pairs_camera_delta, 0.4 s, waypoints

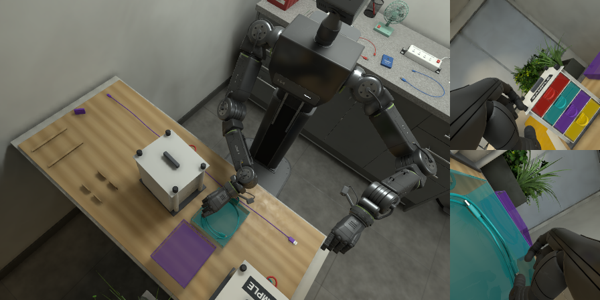R -71 229 998, -63 50 59, -50 32 -80, 12, tips 15 21 90, 14 56 92, 5 36 58, -9 35 49, -19 34 45. L 283 272 767, -42 77 49, 64 -14 76, 15, tips 14 -20 90, 14 -59 92, 6 -36 62, -8 -34 55, -18 -32 50. Base. Camera 1010, 14 -50 -85

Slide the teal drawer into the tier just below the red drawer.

R: position x=+1 y=-4 z=-8 grip=+1 thumb thumb_x=+0 thumb_y=+0 thumb_z=+0 index index_x=+0 index_y=+1 index_z=+0 middle middle_x=+0 middle_y=+0 middle_z=+4 ring ring_x=+0 ring_y=-1 ring_z=+5 little little_x=+1 little_y=-2 little_z=+4 | L: grip=+1 thumb thumb_x=+0 thumb_y=+0 thumb_z=+0 index index_x=+0 index_y=-1 index_z=+0 middle middle_x=+0 middle_y=+0 middle_z=+0 ring ring_x=+0 ring_y=+0 ring_z=+0 little little_x=+0 little_y=+0 little_z=+0 | base forward=+0 left=+0 turn_left=+0.0
